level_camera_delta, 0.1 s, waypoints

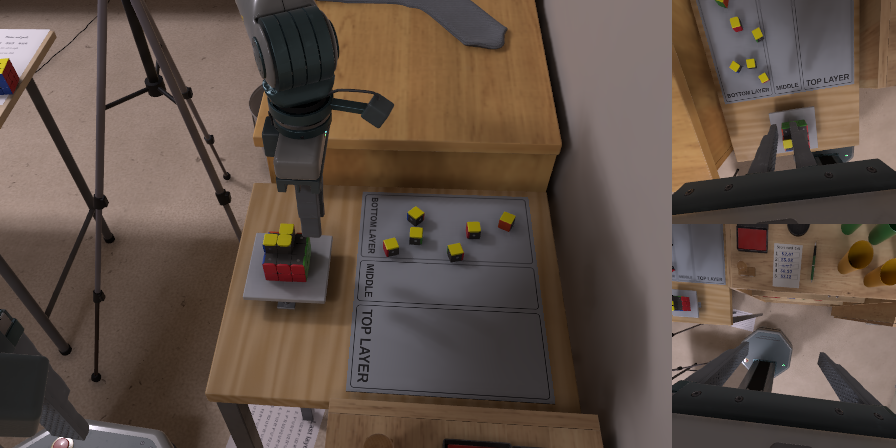R -212 406 102, 0 100 0, -17 0 -99, 128. L -61 636 537, -1 100 0, -10 0 -100, 23. Base. Camera 1603, -4 77 64, 100 5 0

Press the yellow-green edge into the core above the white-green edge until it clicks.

R500500500 L647555538500503499500 B500500500
